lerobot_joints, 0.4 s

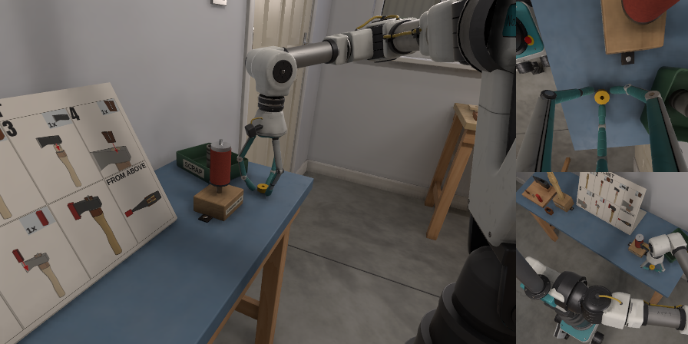R joints 77 75 -86 118 -102 80 -92, 411 -303 14, 0 0 -100, 71 -70 0, 37, tips 0 -24 199, 22 12 199, -21 13 199. Torso joints 254. Camera 246 391 392, 23 -87 -43, -95 -29 8
{"j1.pos": 77.4, "j2.pos": 74.8, "j3.pos": -85.6, "j4.pos": 117.8, "j5.pos": -101.8, "j6.pos": 79.6, "j7.pos": -91.5, "grip.pos": 21, "thumb_x.pos": 0.0, "thumb_y.pos": -24.4, "thumb_z.pos": 199.1, "index_x.pos": 21.6, "index_y.pos": 12.4, "index_z.pos": 198.9, "middle_x.pos": -21.5, "middle_y.pos": 12.7, "middle_z.pos": 199.1, "t1.pos": 254.1}

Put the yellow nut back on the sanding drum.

{"j1.pos": 77.4, "j2.pos": 74.8, "j3.pos": -85.6, "j4.pos": 117.8, "j5.pos": -101.8, "j6.pos": 79.6, "j7.pos": -91.5, "grip.pos": 15, "thumb_x.pos": 0.0, "thumb_y.pos": -17.6, "thumb_z.pos": 199.1, "index_x.pos": 16.7, "index_y.pos": 9.2, "index_z.pos": 198.9, "middle_x.pos": -16.6, "middle_y.pos": 9.5, "middle_z.pos": 199.0, "t1.pos": 254.0}
